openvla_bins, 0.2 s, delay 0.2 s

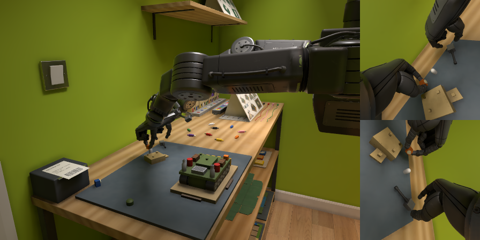R -80 74 1099, -8 82 57, -96 9 -27, 19, tips 12 17 104, 13 61 106, 6 36 62, -8 34 55, -18 34 49. L -120 97 969, 1 96 27, 73 18 -66, 2, tips 13 -30 104, 13 -52 104, 5 -37 59, -8 -34 52, -17 -33 47. Base. Camera 411, -2 -96 -27

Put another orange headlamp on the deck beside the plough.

128 128 128 128 128 128 62 128 128 128 128 128 128 128 128 128 128 128 128 128 128 128 164 130 106 128 116 126 0 128 128 128 128 128 128 128 128 128 128 128 127 128 128 128 128 128 128
